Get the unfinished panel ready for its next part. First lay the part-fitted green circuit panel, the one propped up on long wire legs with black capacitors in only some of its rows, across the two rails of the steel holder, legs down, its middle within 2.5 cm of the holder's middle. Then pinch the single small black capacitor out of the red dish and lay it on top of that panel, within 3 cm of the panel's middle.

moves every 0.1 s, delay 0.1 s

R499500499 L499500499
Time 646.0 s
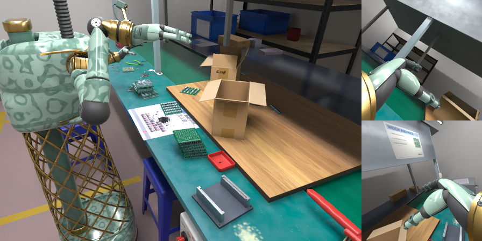C530 R496536421578537551561477424081t513490603i518589604m503590605e446571385 L440587601594489468474535410081t513510603i518411604m503411605e353586565

R499498499 L499497499
R499491499e500491500 L499490499e500491500
R499482499e500482500 L499483500e501482500
R499477499e500477500 L499477500e500477500
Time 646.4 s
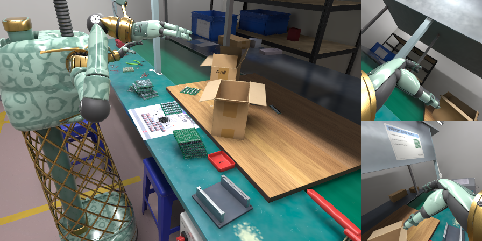C530 R496533421578537551561477424081t513490603i518589604m503590605e446569385 L440584601594489468474535410081t513510603i518411604m503411605e352584565

R499474500e501474500 L499473499e499477500
R499475500e501475500 L499475499e499478500
R499479499e500480500 L499480499e500479500
R499482499e499483500 L499481499e501480501
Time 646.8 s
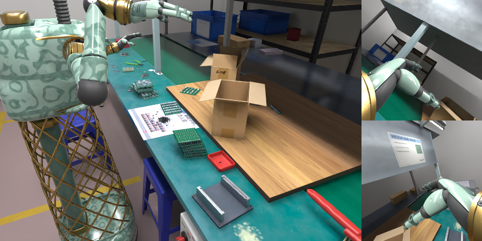C530 R496521421578537551561477424081t513490603i518589604m503590605e447556385 L440572602594489468474535410081t513510603i518411604m503411605e352571565

R499487499e498487500 L499486499e502482501
R499494499 L499494499
hold
hold
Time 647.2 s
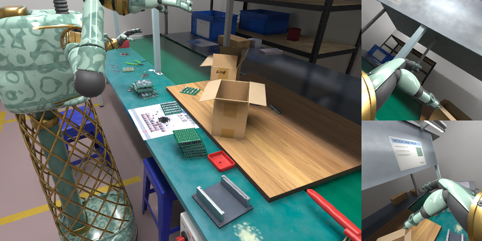C530 R496517421578537551561477424081t513490603i518589604m503590605e446553385 L440568601594489468474535410081t513510603i518411604m503411605e353567565

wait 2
Lt500501500i500498500
Lt500506498i500493497m500496498
Lt499513493i500490494m500489494
Lt500517489i500483489m500484490
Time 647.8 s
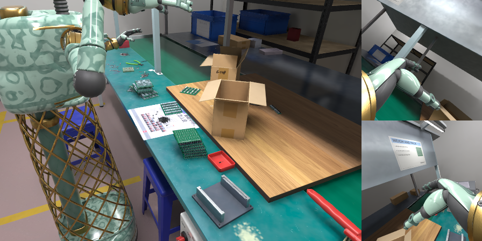C530 R496517421578537551561477424081t513490603i518589604m503590605e446553385 L440568601594489468474535410081t513513602i518408603m503409604e353567565

Lt500516488i500484488m500484488
Lm500489491
Li500493493m500493494
Li500497496
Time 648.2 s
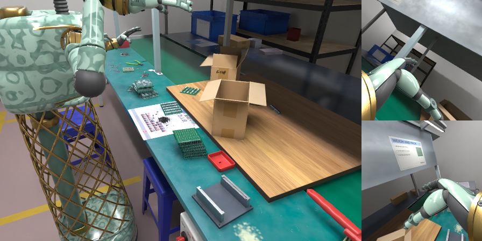C530 R496517421578537551561477424081t513490603i518589604m503590605e446553385 L440568601594489468474535410081t512530591i518392592m503392592e353567565

hold
R503505505501498501500t500508501i500492501m500492500 L504501494502502504500t500494505i500512508m500509507
R510512515504495504500t500512501i500488501m500488500e497500498 L511505484504506510500t500488508i500512509m500512509
R516520524507492507500t500512501i500487501m500488500e494499496 L518509474506510517500t500489508i500512509m500512509
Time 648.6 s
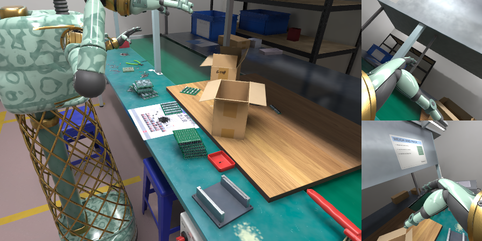C530 R498519424576537553563479425079t513493604i518584605m503586605e446553385 L442569599594494466470536412081t512529592i518395594m503393594e353566565

R519527531509489509500t500512500i500489500m500488500 L523513466509513522500t500492505i500504503m500505503
R520535534511488510500t500512500i500489500m500488500 L526518459510515524500t500496503i500503502m500504503
R519541535514489512500t500512500i500490500m500488500 L526522455510516525500t500497502
R515543534516491513500t500512500i500489500m500488500 L524524456510515524500t500501500i500506503m500503502
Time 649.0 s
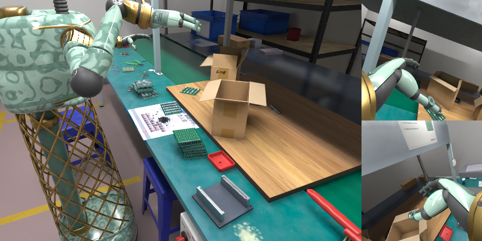C530 R506532438561538570576499435049t513508605i518570606m503570605e445552384 L452577583581530449442532425081t512518599i518403600m503402600e355557570

R509542529517493513500t500503500i500498500m500499500 L521525460509512522500t500506496i500501500m500501500
R505539525516494512500t501513498i500491499m500496499 L517523465508510519500t501500500
R502528516511496508500t500503500i500496500m500496500 L511516476506507513500t500493503i500504502m500503501
R499516508506498505500t500503500 L506510486504504507500t500481506i500511504m500507502
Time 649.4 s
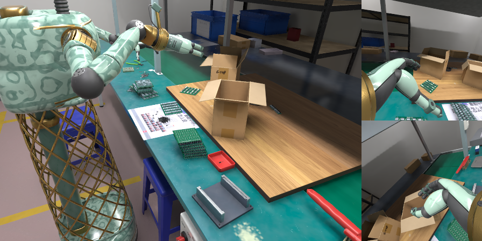C530 R511551452546528584579529446028t513521604i518559605m503562605e445554385 L460589566556560443421519442081t513519599i518406601m503404601e367546577

R497510505504499503500t500503500i500497500m500499500 L503507489502503505500t500499500i500499499m500499500
R497509505504499503500t501515496i500489497m500496498 L503506491502502504500t500496501i500501500m500501500
R498509505504499503500t500499500i500501500m500499500e500499500 L504506493502501503500t500508497i500492497m500496499e505510501
R499510505504499503500i500503500 L504506493502500503500
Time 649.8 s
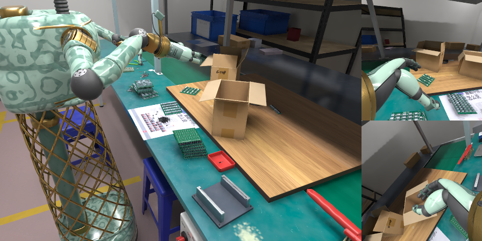C530 R510554454544525586579536449017t513527603i518553604m504559604e444554385 L462592562550565443417515446081t513512601i518409602m503406602e370546577

R498509505504499502500t499492502 L504506492502501504500
R498509505504499502500 L504506492503501504500
R498510504504499503500 L503506492503501503500t500501500
R498509504503499503500 L503506492502501503500
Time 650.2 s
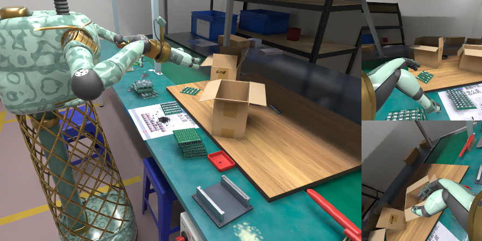C530 R510559457542521588578542453027t513520605i518559605m503559605e444554384 L464595558545571445416512447081t513517599i518404600m503404602e373550578

R497511506504499503500 L505507490503502505500
R491525514510497507500 L513518479508504510500
R483541523516494513500 L523530465513505514500e549517500
R475547526516491516500e505501503 L527534458518505513500
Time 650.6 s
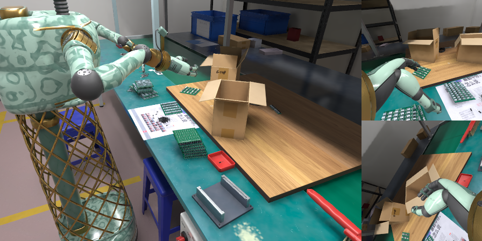C530 R506570464535511593574557465027t513520605i518559605m503559605e445554385 L470604549531582452412506453081t513517600i518404600m503404602e386553579

R468546526514490517500e506505503 L526533456521506509500
R462542524512489518500 L522528456521506504500
R458539521509489519500 L516523458519505501500
R455538519506490520500 L510517464516503499500
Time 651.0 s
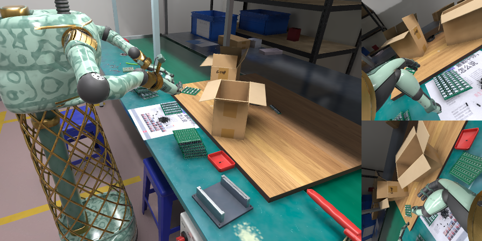C530 R493587474521501598561578486027t513520605i518559605m503559605e446557386 L479616533520595475408510462081t513517600i518404600m503404602e405561573

R453538518504491521500e495526506 L506512472512502498500
R453538516503493522500e489531508 L503507485507502498500
R454539515502495523500e485531509 L500503496
R454540515501498524500e483531512
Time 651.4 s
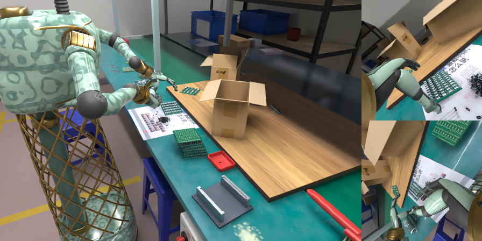C530 R473604481511498599534594498027t513520605i518559605m503559605e443569389 L482621523522597490407518467081t513517600i518404600m503404602e417567563

R454540514500501524500e479530513
R457537513499504522500e475528514
R461532511500507520500 L499499500
R467525509500507516500
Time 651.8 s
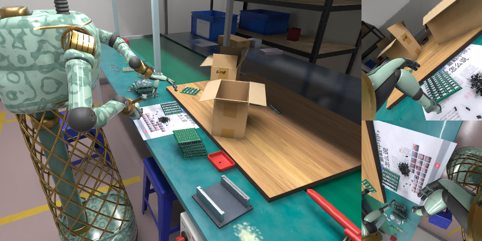C530 R454621488515501599499600499027t513520605i518559605m503559605e432582394 L482621523522597489407517467081t513517600i518404600m503404602e417567563

R474518508500506512500
R485510505500503507500
hold
R500501500
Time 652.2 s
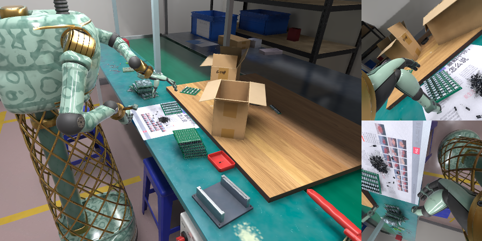C530 R445628491522503597484599501027t513520605i518559605m503559605e422588399 L482621523522597489407518467081t513517600i518404600m503404602e417567563

hold
hold
hold
L497500500
R498500500
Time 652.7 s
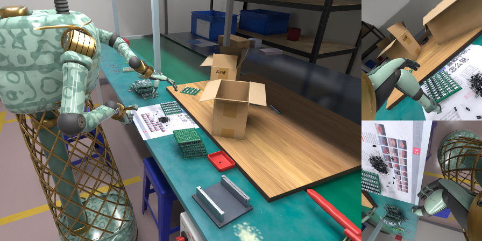C530 R445628491522503598484599501027t513520605i518559605m503559605e422588399 L482621523522597489407517467081t513517600i518404600m503404602e417567563

L498500501
hold
L499500500
hold
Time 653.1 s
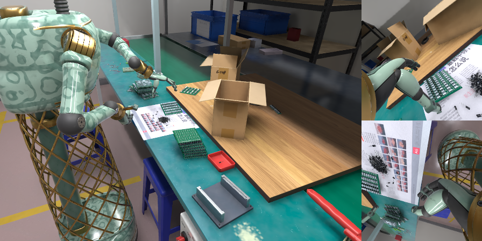C530 R445628491522503598484599501027t513520605i518559605m503559605e422588399 L481621523522597489407517467081t513517600i518404600m503404602e417567563

R499500499
R500502494498501500500
R502507485495502501500
R503511474493502502500
R504514463490503503500
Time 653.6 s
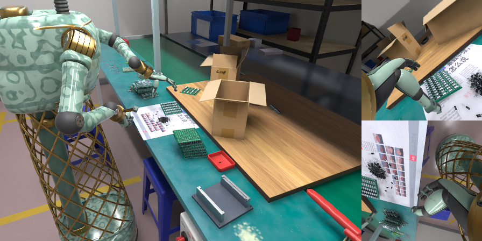C530 R446631484524510597482598494027t513520605i518559605m503559605e423584395 L481621523522597489407517467081t513517600i518404600m503404602e417567563

R506515455487503503500
R507513449486503503500
R508509446485502504500
R509505448484500503500
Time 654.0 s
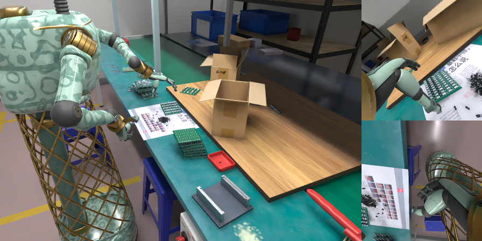C530 R449637465526528592477595478027t513520605i518559605m503559605e426575388 L481621523522597489407517467081t513517600i518404600m503404602e417567563

R509501454484497503500e526463490
R508497463486495503500
R507494474488493504500
R503493487491491505500
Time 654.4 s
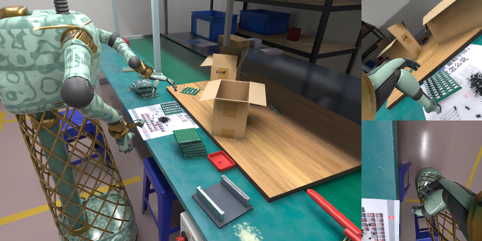C530 R453637444517550585474585455027t513520605i518559605m503559605e443554384 L481621523522597489407517467081t513517600i518404600m503404602e417567563

R498494501494490506500
R492495511497490507500
R485497518499489509500
R481499523501489510500
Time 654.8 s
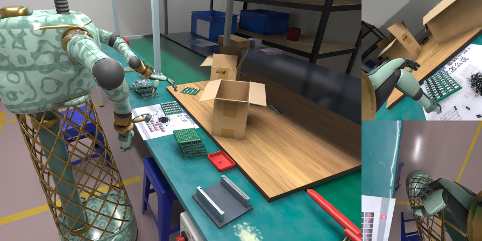C530 R451635447500556583473580446027t513520605i518559605m503559605e456549390 L481621523522597489407517467081t513517600i518404600m503404602e417567564

R477499525502491510500
R475498524502493509500e518511523
R476498520503494508500
R480499515503495507500
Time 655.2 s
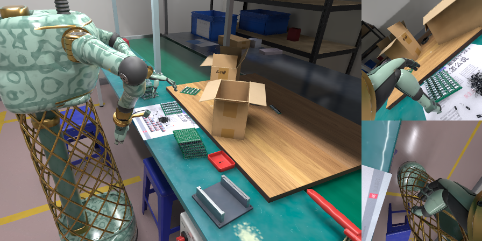C530 R441634458481552583468577445027t513520605i518559605m503559605e468551402 L481621523522597489407517467081t513517600i518404600m503404602e417567563

R487499510502497504500
R493499505
R497500501500500501500
hold
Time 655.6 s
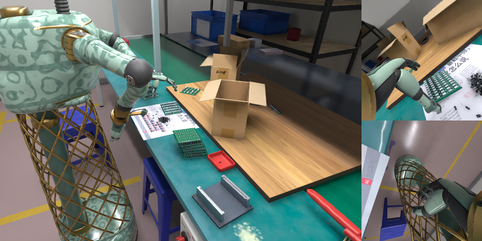C530 R436634461475549584466576445027t513520605i518559605m503559605e471554406 L481621523522597489407517467081t513517600i518404600m503404602e417567563

hold
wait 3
R497500501
hold
hold
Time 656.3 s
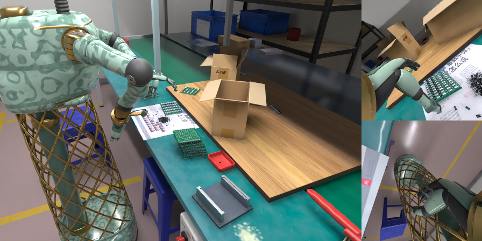C530 R436634461475549584466576445027t513520605i518559605m503559605e471554406 L481621523522597489407517467081t513517600i518404600m503404602e417567563

L499501500500500501500
L503508501498500504500
L507515502497500507500
L509521503497500509500
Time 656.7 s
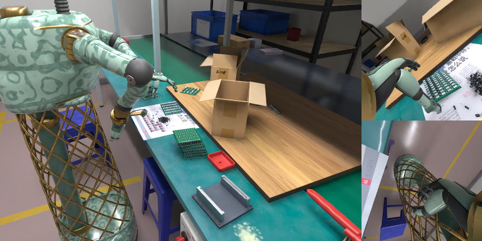C530 R436634461475549584466576445027t513520605i518559605m503559605e471554406 L482622523519597488407514467081t513517600i518404600m503404602e418567563

L509524503497500510500
L506524502497500507500e507508488
L502521501e502512490
L499517501
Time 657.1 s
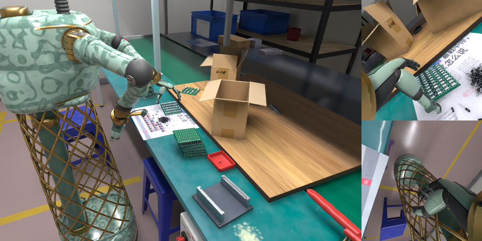C530 R436634461475549584466576445027t513520605i518559605m503559605e471554406 L486634524506598483406500467081t513517600i518404600m503404602e422570557

R498500501 L498513501500500500500
L498507500
hold
Lm500499500
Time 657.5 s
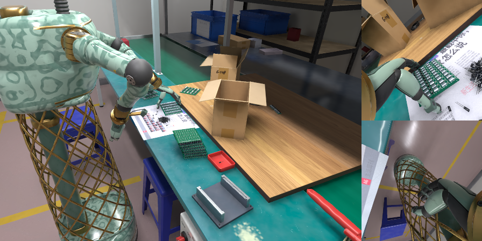C530 R436634461475549584466576445027t513520605i518559605m503559605e471554407 L486638524506598483406500467081t513517600i518404600m504404601e422571556

Lt500496502i500504502m500503502
Lt500489505i500511505m500511504
Lt500497501i500502501m500501500
Lt500495501i500502501m500501500
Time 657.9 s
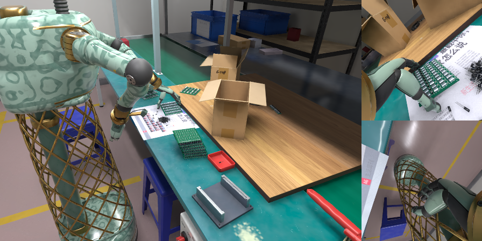C530 R436634461475549584466576445027t513520605i518559605m503559605e471554407 L486638524506598484406500466081t513514601i518408602m504407603e422572556

Lt500495501i500502501m500500501
Lm500501501
hold
hold
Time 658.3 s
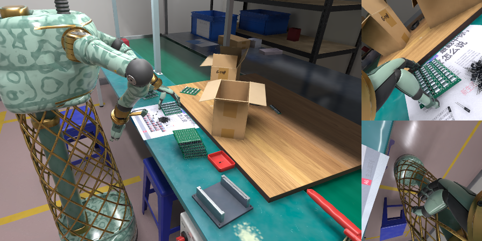C530 R436634461475549584466576445027t513520605i518559605m503559605e471554406 L486639524506598483406500467081t513509603i518409603m504409604e422572556

Lt500498501
hold
Lt500496502i500504502m500504501
L498500501t501493502i500507502m500505501
L496500506
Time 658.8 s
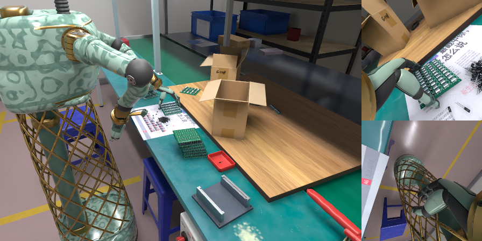C530 R436634461475549584466576445027t513520605i518559605m503559605e471554406 L486638524506598483406500467081t512510603i518410604m504411605e422571556

L493500513t500492502
L490501518500499500500
L488501522
L484500523500499500500
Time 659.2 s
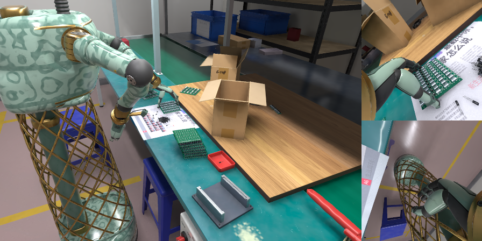C530 R436634461475549584466576445027t513520605i518559605m503559605e471554406 L484639529506598483406500466081t513510603i518411604m504412605e419570559

L481500523501498500500e482499514
L477500518500497500500
L473501513500496500500
L471501505500495500500
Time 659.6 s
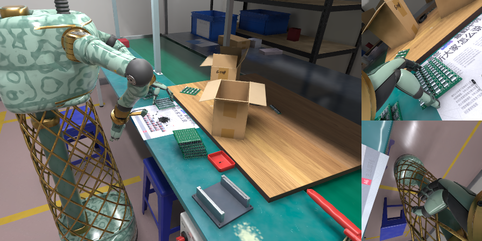C530 R436634461475549584466576445027t513520605i518559605m503559605e471554406 L476639539506598484407500463081t513510603i518411604m504412605e411569566

L470501497500494500500
L470500492500494500500
L470500490500494500500
L470501489500493500500
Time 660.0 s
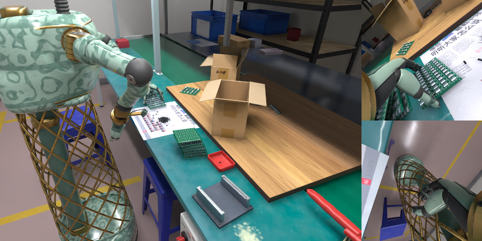C530 R436634461475549584466576445027t513520605i518559605m503559605e471554407 L464639539508598484411500455081t513510603i518411604m504412605e403570570

L471501490500491500500e487511498
L471501491500489500500
L471500492500488500500
L474500493500488501500
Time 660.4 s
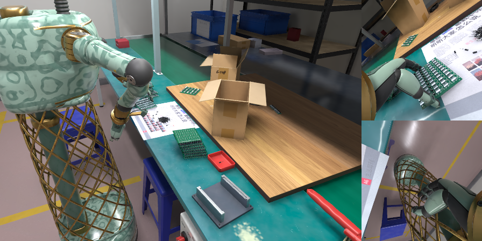C530 R436634461475549584466576445027t513520605i518559605m503559605e471554407 L449639534511598486419500441081t513510603i518411604m504412605e395575569

L477501494500488501500
L481501495500490500500
L486501496500493500500
L492501498
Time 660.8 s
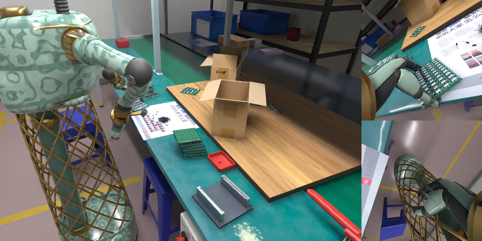C530 R436634461475549584466576445027t513520605i518559605m503559605e471554407 L441638532512598487429500429081t513510603i518411604m504412605e394578568

hold
hold
L499500500
L498500499501500500500
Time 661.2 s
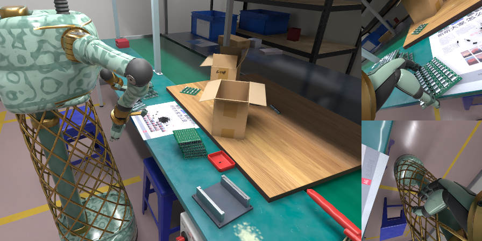C530 R436634461475549584466576445027t513520605i518559605m503559605e471554407 L439639532512598488431500428081t513510603i518411604m504412605e393579567

L494500498501500501500t498492502i499505502
L490501496501502501500
L489501496502503502500
L488501496502502502500e496504498
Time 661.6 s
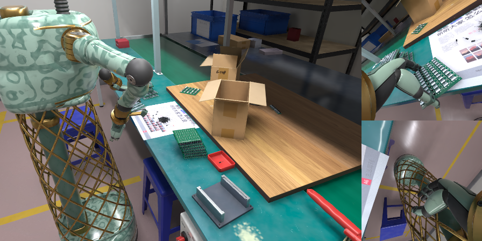C530 R436634461475549584466576445027t513520605i518559605m503559605e471554407 L437639531511599489430500428081t513510604i518410604m503412605e393579567

L489501496502502502500
L491501496t499495501i500504501m501502500
L495501498501501501500t500498500i500501500m500501500
Lt500501500i500499500m500499500
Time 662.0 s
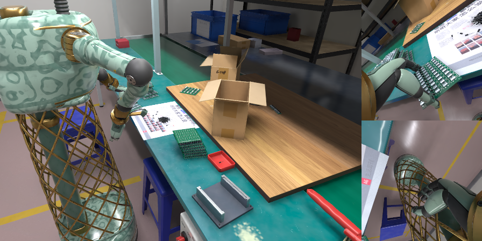C530 R436634461475549584466576445027t513520605i518559605m503559605e471554407 L433639529508599491428500430081t512510603i518410604m504412605e392581566

L499500500t500502499i500498499m500498500
Lt500504498i500497498m500496499
Lt500504497i500496497m500495498
Lt500506497i500494497m500493496
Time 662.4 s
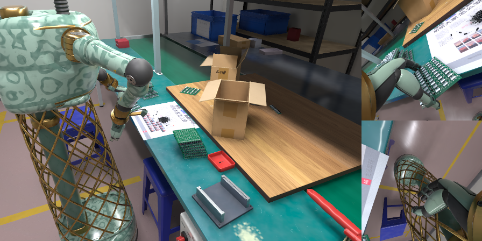C530 R436634461475549584466576445027t513520605i518559605m503559605e471554407 L433639529508599492428500431081t512512602i518408602m504409604e392581566

Li500496498
Lt500504499
Lt500502499
hold
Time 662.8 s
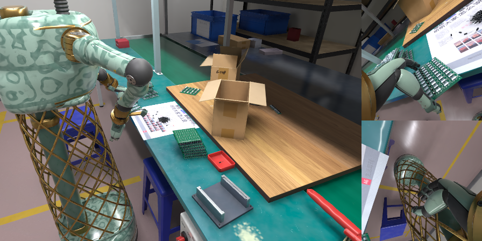C530 R436634461475549584466576445027t513520605i518559605m503559605e471554407 L433639529508599492428500431081t512518600i518403600m504403601e392581566

hold
R498502510503502498500 L500489500499500500500
R497503521506504496500 L504478500
R497504529508506494500 L515473503500500499500
R498504534510508493500 L525472507502500498500
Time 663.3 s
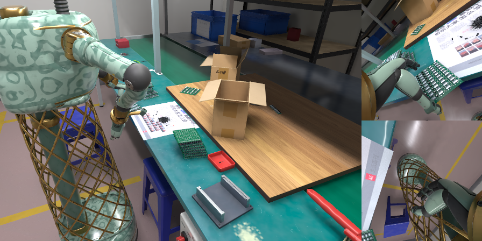C530 R436635468481545587467581451027t513520605i518559605m503559605e468562406 L435632529508599491428499431081t512518599i518403600m504403601e394578568

R498505537511509492500 L530471514503500497500e512486506
R496506539512510492500 L529471522504499496500e506483509
R493506537513510492500 L521477534505499494500e493479513
R490505534513510492500 L513484543505499494500e480477516
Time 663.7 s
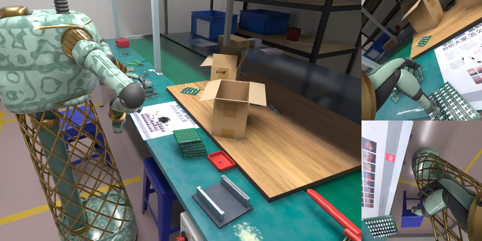C530 R436636482495533594471590467027t513520605i518559605m503559605e464574408 L446621535511599495428505430081t512518599i518403600m504402601e398573570

R486505531512510492500 L510489545505499494500
R485505529512510492500 L511491542505499495500
R487505528511509493500 L511493535505500496500
R490504527509507495500 L510495526504500496500
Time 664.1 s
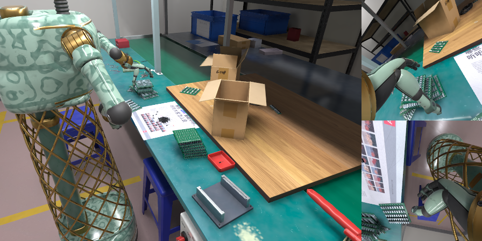C530 R432638497513514598479597489027t513520605i518559605m503559605e451589413 L453615554520598502430515430081t512518599i518403600m504402601e389563576

R493503524506504496500 L506497514
R496502518503502497500
R497501509501501499500 L500500499
hold
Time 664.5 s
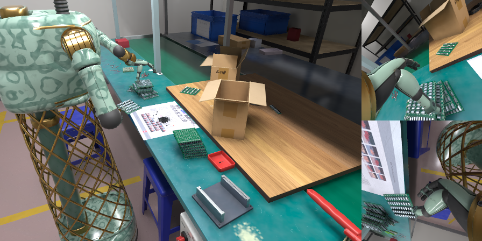C530 R429639508522504598485599500027t513520605i518559605m503559605e442597421 L456614562523597505431520431081t512518599i518403600m504402601e387561577

hold
hold
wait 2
R500500499 L500500498
R501500498
